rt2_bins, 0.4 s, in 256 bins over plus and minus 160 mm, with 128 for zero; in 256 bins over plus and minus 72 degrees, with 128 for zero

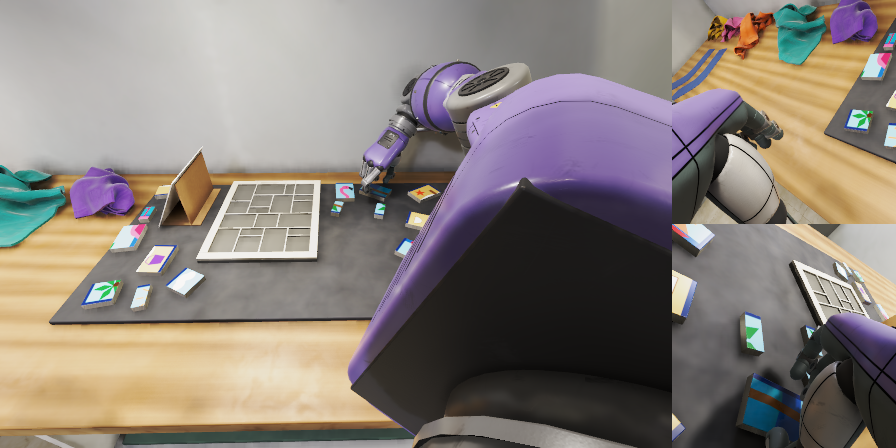R 360 -632 26, 15 -1 -99, 26 96 3, 30, tips 16 16 107, 16 79 108, 6 44 74, -10 40 66. L 484 -31 206, 0 0 -100, -100 0 0, 96, tips 15 12 123, 21 -106 124, 4 -106 125, -13 -107 122. Base. Head -61 40. Camera 158 -74 404, 38 -67 -64, -87 -49 0

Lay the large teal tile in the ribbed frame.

0 128 128 121 127 128 128 175 128 128 128 128 128 128 128 128 128 128 128 128 128 128 128 128 128 128 0 128 128 128 128 128 128 128 128 128 128 128 128 128 128 128 128 128
